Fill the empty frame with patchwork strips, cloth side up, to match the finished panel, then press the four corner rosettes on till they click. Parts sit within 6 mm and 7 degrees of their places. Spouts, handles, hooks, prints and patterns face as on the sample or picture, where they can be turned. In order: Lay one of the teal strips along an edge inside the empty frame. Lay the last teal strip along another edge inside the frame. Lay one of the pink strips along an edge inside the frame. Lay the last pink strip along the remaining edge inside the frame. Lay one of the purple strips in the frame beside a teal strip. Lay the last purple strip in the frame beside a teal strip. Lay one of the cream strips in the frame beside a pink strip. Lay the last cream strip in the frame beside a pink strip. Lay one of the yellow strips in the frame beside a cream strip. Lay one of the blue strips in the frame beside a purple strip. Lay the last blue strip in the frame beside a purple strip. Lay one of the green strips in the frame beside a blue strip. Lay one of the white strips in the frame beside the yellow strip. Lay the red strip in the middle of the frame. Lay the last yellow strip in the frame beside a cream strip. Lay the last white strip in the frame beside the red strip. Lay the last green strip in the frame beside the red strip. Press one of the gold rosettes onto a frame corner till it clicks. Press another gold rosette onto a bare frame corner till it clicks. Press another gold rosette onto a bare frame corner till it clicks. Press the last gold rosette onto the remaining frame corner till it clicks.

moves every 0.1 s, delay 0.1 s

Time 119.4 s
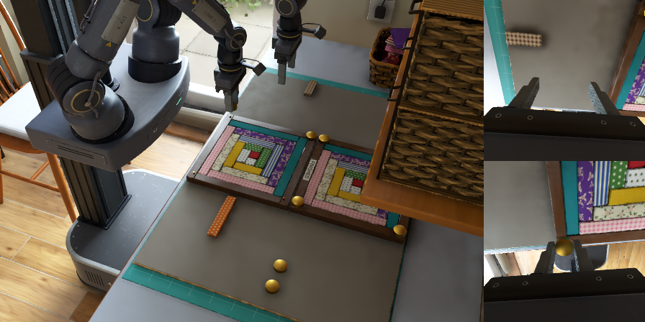C545 R495729532500600500463500407029e452610505 L535719556500600500463500407079e485605582

hold
hold
R499501500
R499504500
R498507500
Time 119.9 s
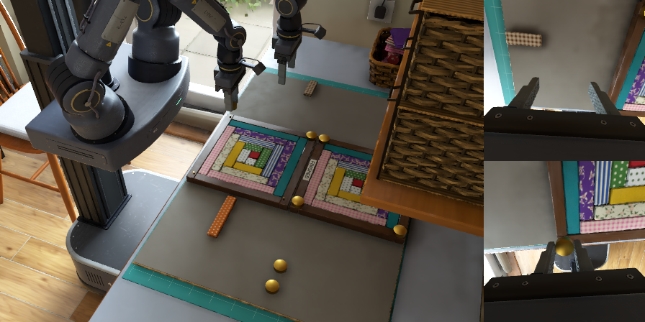C545 R495729532500600500463500407029e453610505 L535719556500600500463500407079e485605582

R497510500
R496512500
R496512500
R497510500
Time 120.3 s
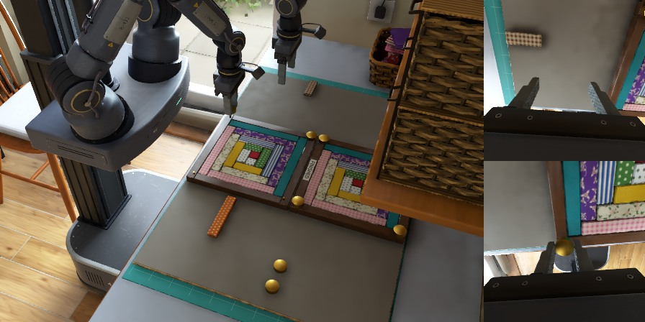C545 R494734533500600500463500407029e455612507 L535719556500600500463500407079e485605582

R498507499
R499504499
R499503500
R499504500
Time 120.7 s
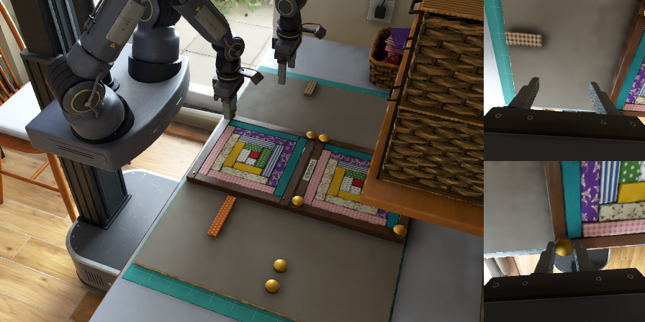C545 R493737533500600500463500407029e456614508 L535719556500600500463500407079e485605582

hold
hold
hold
R499500500
R499503499
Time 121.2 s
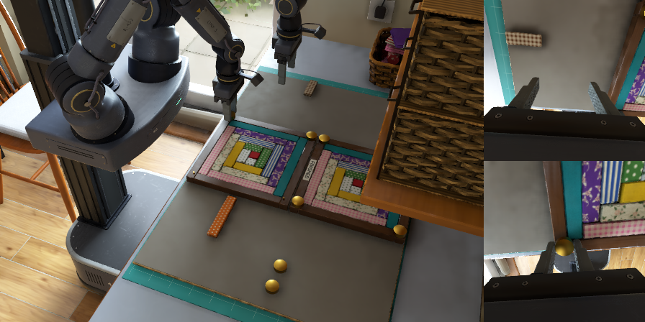C545 R493738533500600500463500407029e457614508 L535719556500600500463500407079e485605582

R500505499
R499505499
R500506499
hold
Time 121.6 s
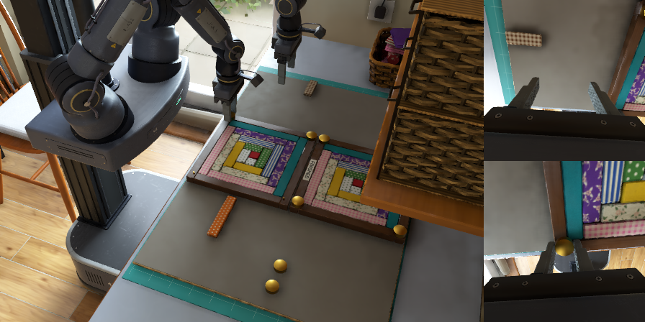C545 R493739533500600500463500407029e457615509 L535719556500600500463500407079e485605582

hold
R499502499
R499500499
R499498499
R499497499
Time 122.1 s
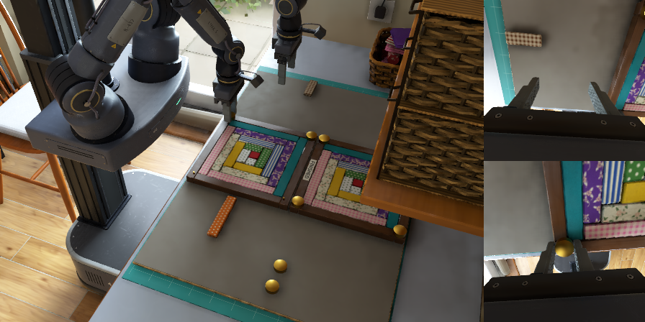C545 R493739533500600500463500407029e457615509 L535719556500600500463500407079e485605582

hold
hold
R500497499500500500515
hold
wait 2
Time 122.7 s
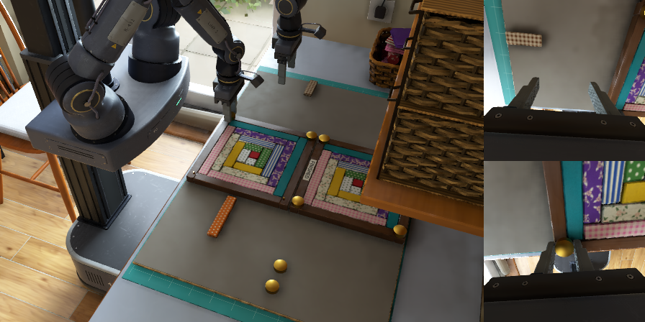C545 R493739533500600500463500407030e457615508 L535719556500600500463500407079e485605582

hold
hold
R498499500
R498496500
R499492499
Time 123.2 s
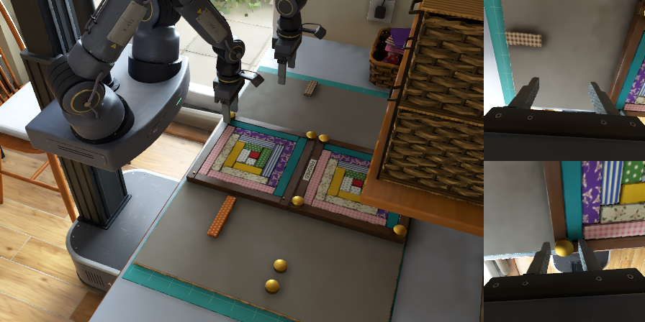C545 R493738533500600500463500407044e457614508 L535719556500600500463500407079e485605582

R500486498
R500481494
R502480486
R505484475
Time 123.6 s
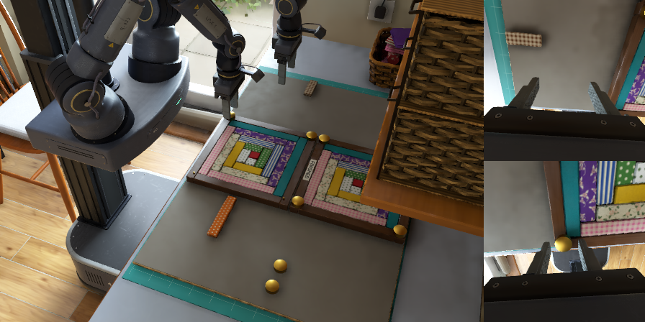C545 R494732531500600500463500407044e453610504 L535719556500600500463500407079e485605582

R507491464
R509496456
R511499449
R511500447
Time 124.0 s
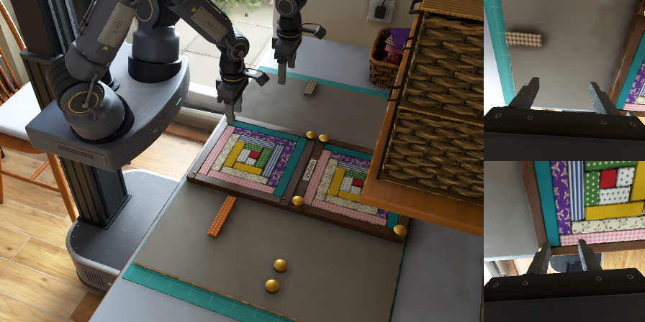C545 R498728515500600500463500407044e453609492 L535719556500600500463500407079e485605582

R511499446
R511499446
R511500447
R512499446
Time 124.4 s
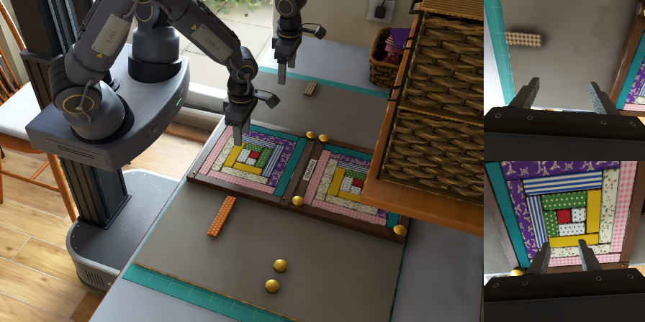C545 R503729492500600501463500407044e454610478 L535719556500600500463500407079e485605582

R512499445
R511499446
R511499447
R512499447
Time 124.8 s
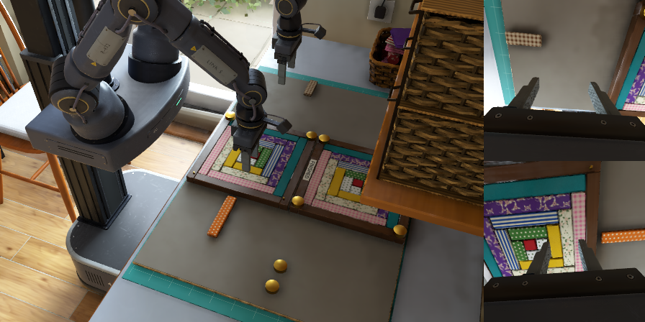C545 R509728469500600501463500407044e455613466 L535719556500600500463500407079e485605582

R512500447
R511500447
R511499446
R512499447
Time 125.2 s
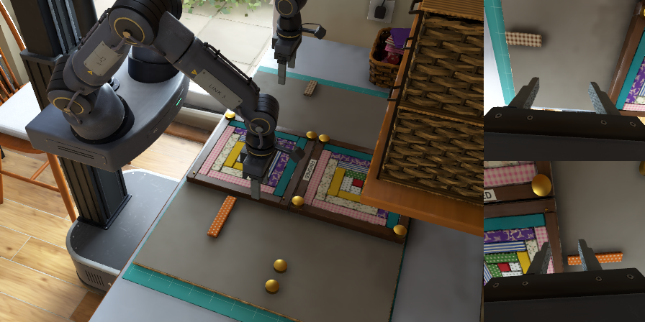C545 R514728446500600501463501407044e456619456 L535719556500600500463500407079e485605582

R512499446
R512499446
R511499448
R510500454
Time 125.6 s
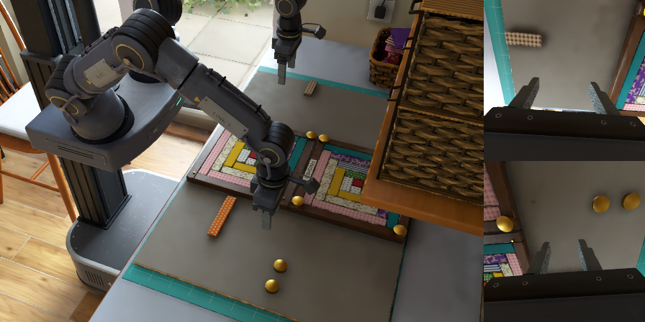C545 R520728423500600501463501407044e459628446 L535719556500600500463500407079e485605583

R508499461
R506499472
R504499482
R502499491
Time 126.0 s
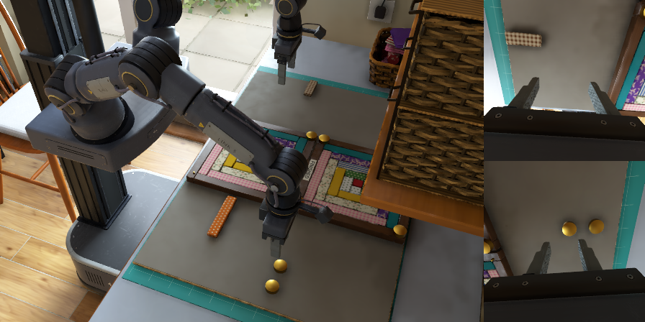C545 R523728408500600501463501407044e461636441 L535719556500600500463500407079e485605583

hold
hold
hold
R499503500
R499508500
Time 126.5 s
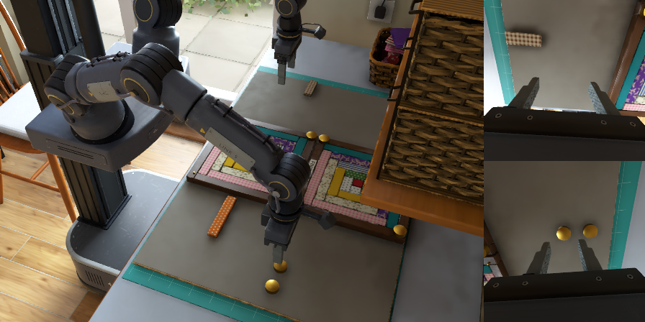C545 R524728406500600500463500407044e461637441 L535719556500600500463500407079e485605583

R499514501
R499517502
R499519502
R499520501
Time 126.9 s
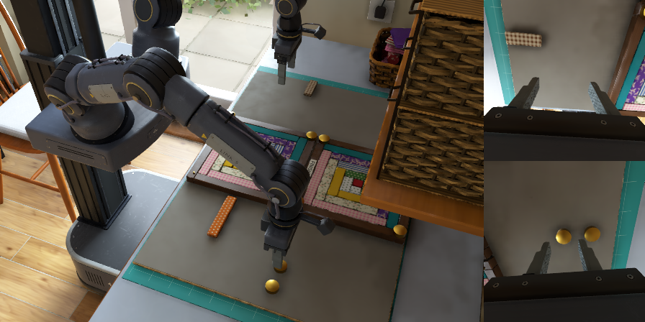C545 R523735406500600500463500407044e463640440 L535719556500600500463500407079e485605583

R499517501
R499515501
R499510500
R499506500
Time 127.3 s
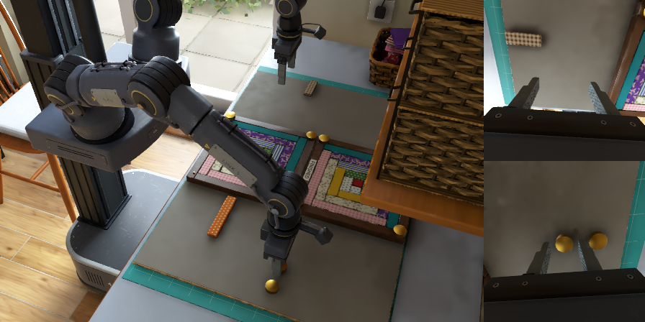C545 R523742407500600500463500407044e464644439 L535719556500600500463500407079e485605583

hold
R499500501
hold
hold
R499499501499500500460
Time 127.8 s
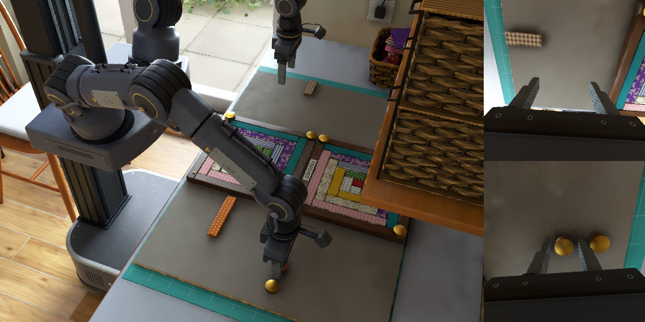C545 R523744406500600500463500407044e464644439 L535719556500600500463500407079e485605583

R500499501499500500460
R500499500500500500460
R499499500
R499499500500500500468
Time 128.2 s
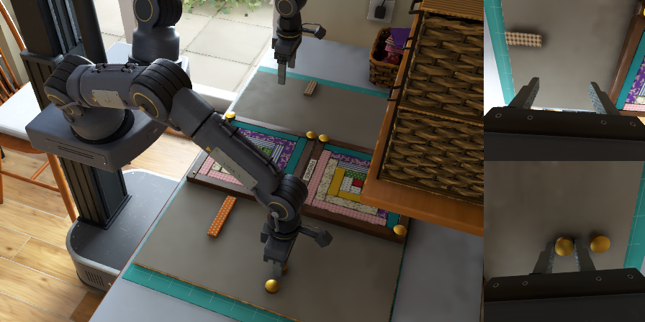C545 R524743406500600500463500407029e464644439 L535719556500600500463500407079e485605583

R499499501
R499498502
R499496504
R500491508
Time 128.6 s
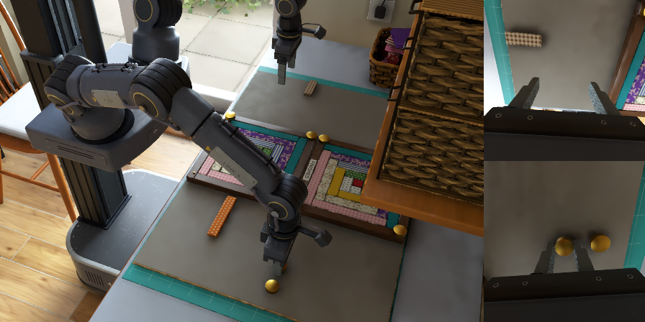C545 R523743407500600500463500407029e464644440 L535719556500600500463500407079e485605583

R502482517
R504474528
R505471538
R505474546
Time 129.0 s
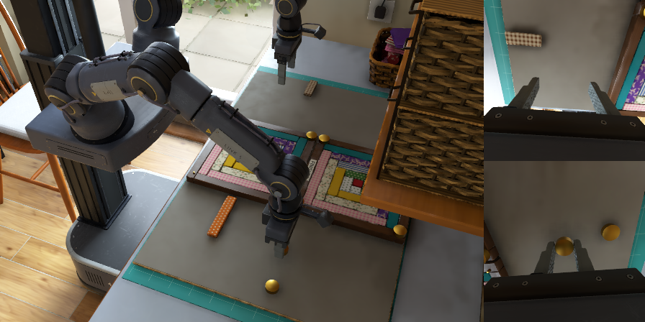C545 R525734418500600499463500407029e463635446 L535719556500600500463500407079e485605583

R505481550
R506488552
R506495550
R506498545
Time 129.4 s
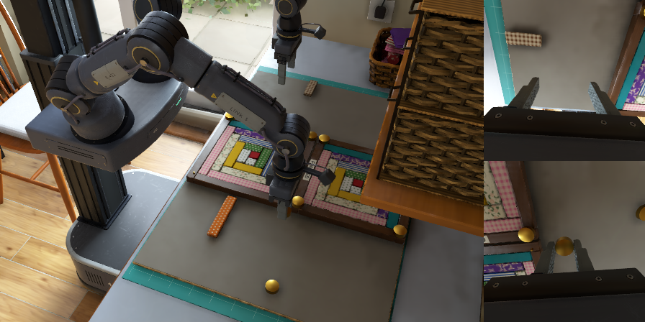C545 R528728439500600499463499407029e464627456 L535719556500600500463500407079e485605582

R504499537
R503499528
R501500518
R501500510
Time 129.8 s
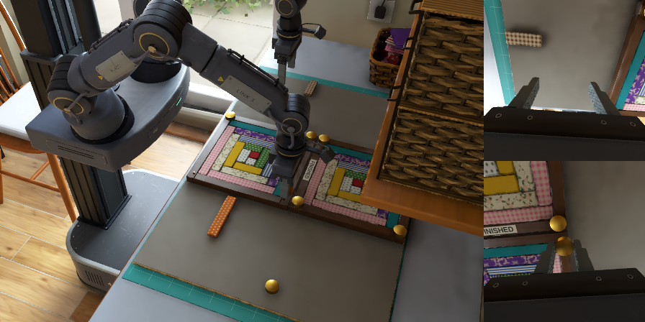C545 R529728452500600499463499407029e465625462 L535719556500600500463500407079e485605582

hold
R499499500
hold
hold
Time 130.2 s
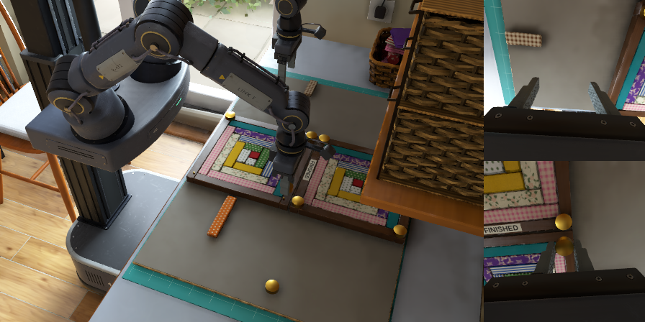C545 R529728453500600500463500407029e465625462 L535719556500600500463500407079e485605582

R499500500
R498503500
R497507500
R496511500
R496513501
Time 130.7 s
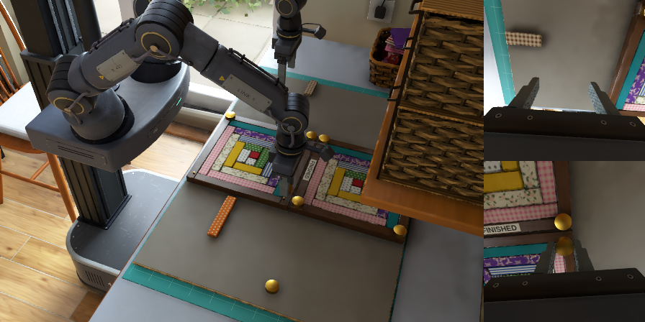C545 R529730453500600500463500407029e466626462 L535719556500600500463500407079e485605582

R497512501
R498509500
R498506500
R499504500
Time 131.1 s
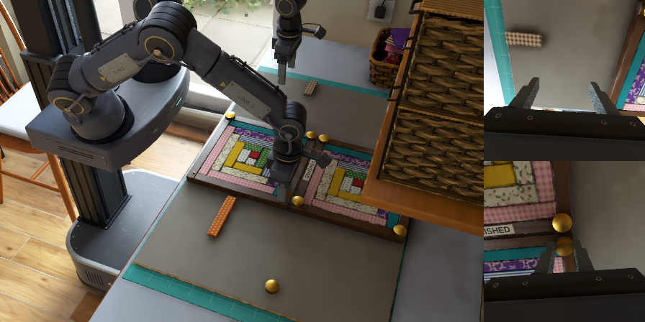C545 R528736453500600500463500407029e467628462 L535719556500600500463500407079e485605582

R499504500
R499504500
hold
hold
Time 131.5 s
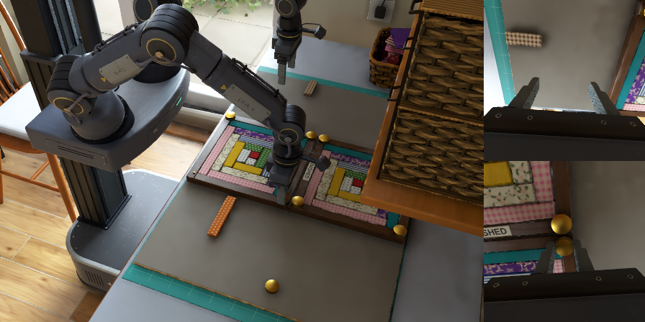C545 R528738453500600500463500407029e468629461 L535719556500600500463500407079e485605583

hold
R499500500
R499503500
R499505500
R499505500
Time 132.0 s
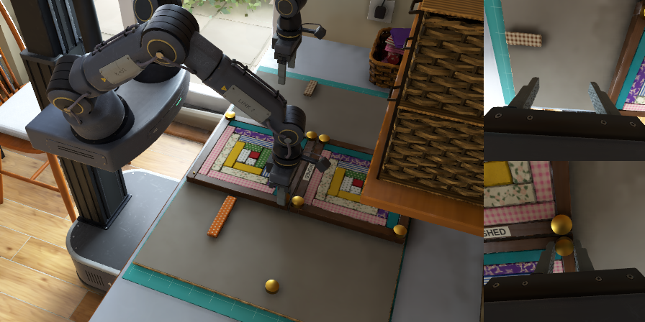C545 R528738453500600500463500407029e468629461 L535719556500600500463500407079e485605582

R499507500
hold
hold
R499503500
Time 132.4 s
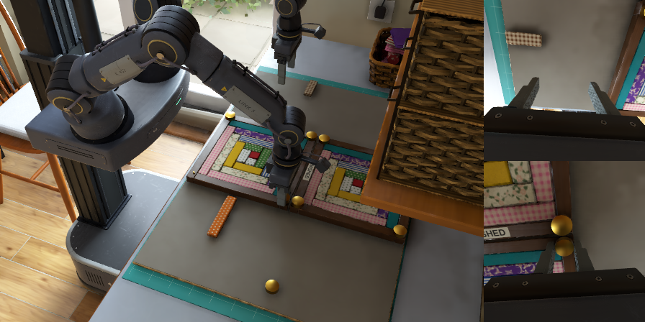C545 R528739453500600500463500407029e468630461 L535719556500600500463500407079e485605582

R499501500
R499499500
R499498500
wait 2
R499498500500499499515
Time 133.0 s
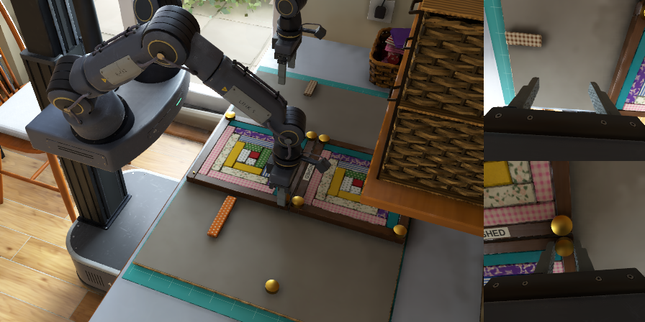C545 R528739453500600500463500407029e468629461 L535719556500600500463500407079e485605583

hold
R499498500500500500500
hold
hold
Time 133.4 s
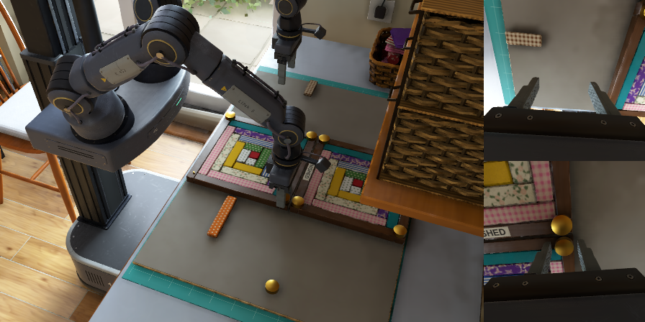C545 R528738453500600500463500407044e468629461 L535719556500600500463500407079e485605583

hold
R499499500
R499496500
R499492500
R498485498
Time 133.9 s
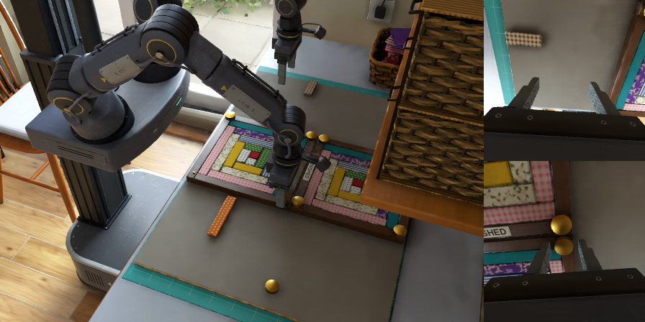C545 R528737452500600500463500407044e467628461 L535719556500600500463500407079e485605582

R498481494
R497480485
R495485475
R493491462
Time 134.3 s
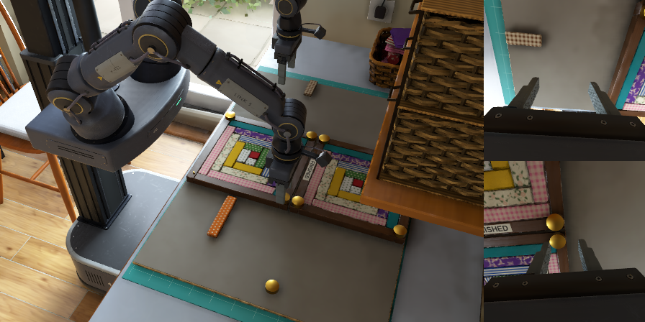C545 R527729446500600500463500407044e464625459 L535719556500600500463500407079e485605582

R491496453
R490498449
R490499447
R490499447
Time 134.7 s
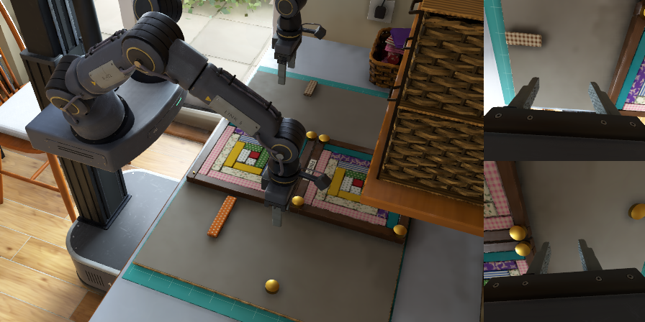C545 R524728428500600500463500407044e461627451 L535719556500600500463500407079e485605582

R490500446
R491500449
R491499452
R492499460
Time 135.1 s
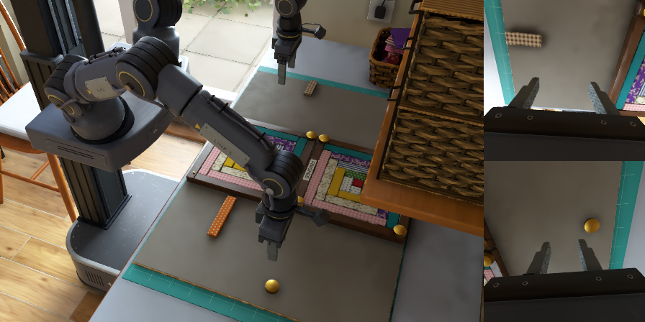C545 R520728403500600500463500407044e459636439 L535719556500600500463500407079e485605583

R493499469
R496499481
R498499491
R499499497
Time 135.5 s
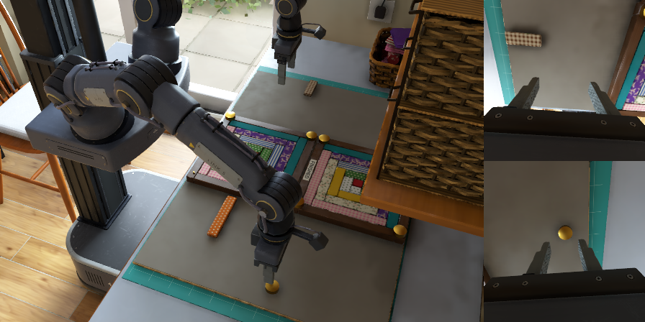C545 R518728393500600500463500407044e458640435 L535719556500600500463500407079e485605583

hold
hold
R499501501
R499505501
R499510501
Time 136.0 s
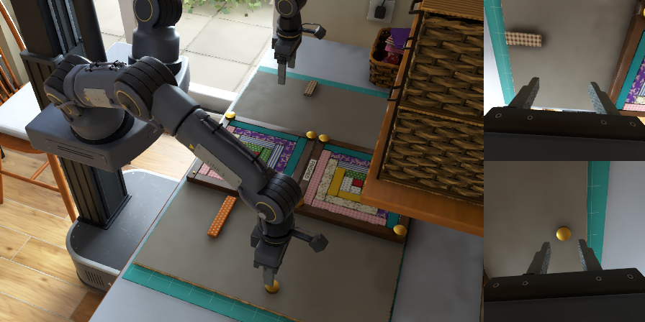C545 R518730393500600500463500407044e459641435 L535719556500600500463500407079e485605583

R500515501
R500519501
R500520501
R499519501
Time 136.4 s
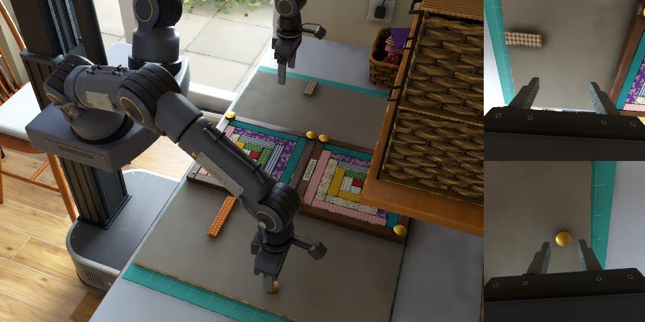C545 R518737393500600500463500407044e460645434 L535719556500600500463500407079e485605583

R499516501
R499512501
R499508501
R499503500
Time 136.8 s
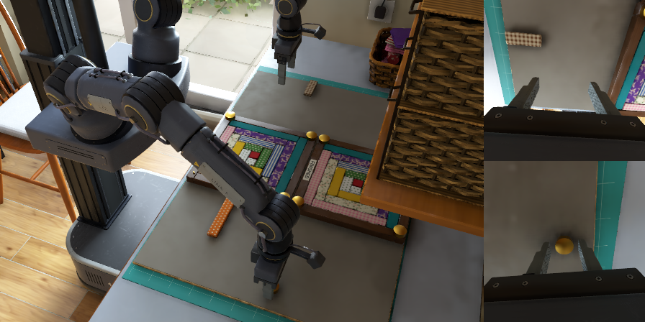C545 R518743393500600500463500407044e461648434 L535719556500600500463500407079e485605583

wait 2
R500499501500500500460
R500499501500500500460
R499499501500500500460
R499499501
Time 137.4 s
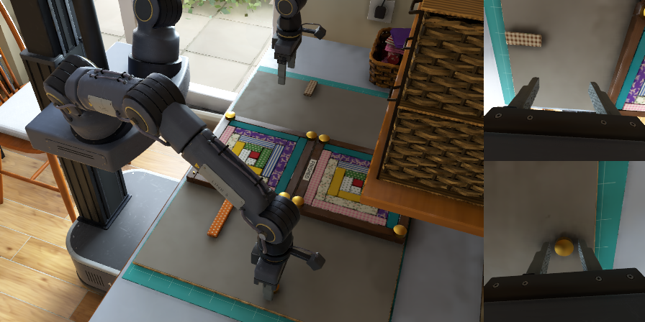C545 R518744393500600500463500407043e461648434 L535719556500600500463500407079e485605583

hold
R499499501500500500490
R499499501500500500490
R498497502500500500490
R497494505
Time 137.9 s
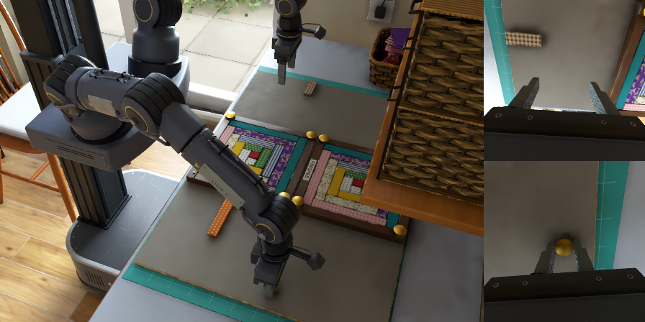C545 R518744394500600500463500407029e461648434 L535719556500600500463500407079e485605583

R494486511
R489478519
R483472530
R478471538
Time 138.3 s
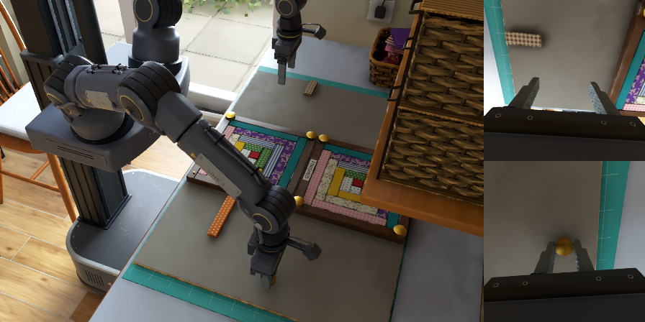C545 R515737399500600500463500407029e457636437 L535719556500600500463500407079e485605583

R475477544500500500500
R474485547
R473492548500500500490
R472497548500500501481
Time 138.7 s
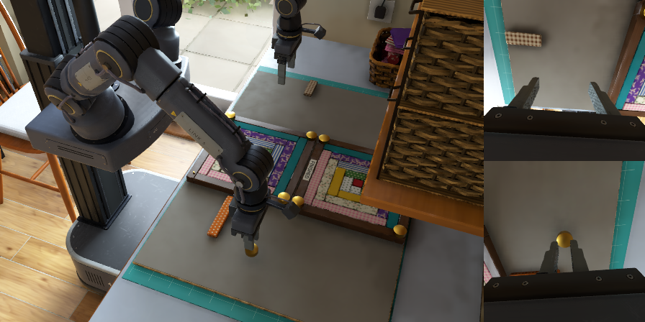C545 R505729418501600499463500407019e448619446 L535719556500600500463500407079e485605582

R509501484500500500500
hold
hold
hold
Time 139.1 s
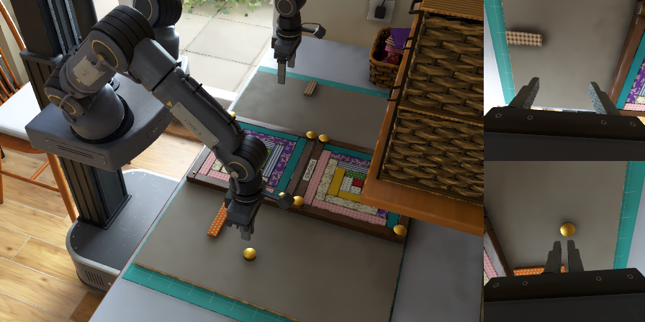C545 R506729416501600499463500407000e450622444 L535719556500600500463500407079e485605582

hold
R499501500500500500540
R500504499500500500540
R500507499500500500540
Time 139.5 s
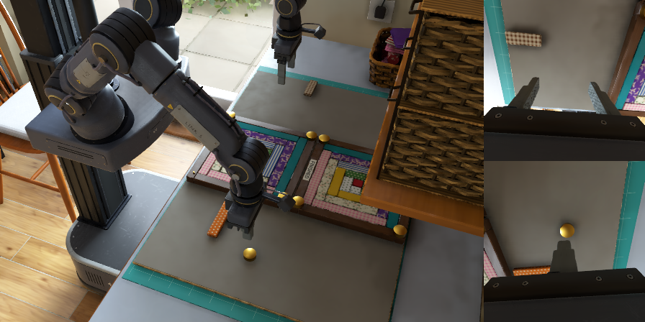C545 R505729417501600499463500407000e450622444 L535719556500600500463500407079e485605582

R500510499500500500540
R500511498500500500528
R500513497
R500514497
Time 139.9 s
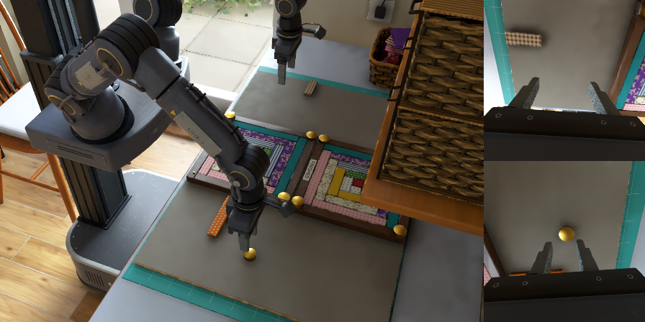C545 R506734416501600499463500407044e452625443 L535719556500600500463500407079e485605582

R501513497501500500500
R500512498
R499512499
R500510500
